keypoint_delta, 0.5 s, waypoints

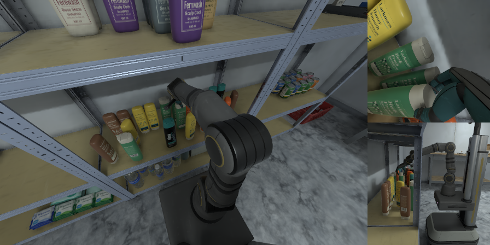R -20 440 521, 31 94 17, -42 -2 91, 30, tips 11 16 104, 17 59 105, 3 59 105. Base. Camera 640, 0 75 66, 100 0 0

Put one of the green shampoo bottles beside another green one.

R500502499495500511507501487t500503499i500497499m500499499 B501500500
